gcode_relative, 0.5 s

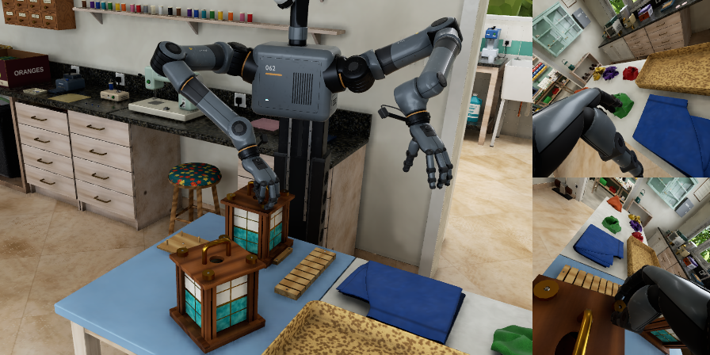R 499 54 204, -2 -1 -100, 51 86 -2, 19, tips 16 28 123, 25 63 125, 6 65 125, -14 42 56. L 453 473 339, -1 0 -100, -71 -70 1, 96, tips 17 13 122, 29 -106 123, 6 -107 125, -18 -107 121. Base. Camera 1789 485 824, -88 -29 -37, -33 94 3

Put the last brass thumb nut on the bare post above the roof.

T1 G91 G1 X0.5 Y0.0 Z-0.7 A0.2 B0.2 C-49.4 S4.9
T1 M100 (thumb) -0.8 0.6 -0.1
T1 M100 (middle) 0.0 -0.3 -0.1
T1 M100 (ring) 0.0 0.0 1.1
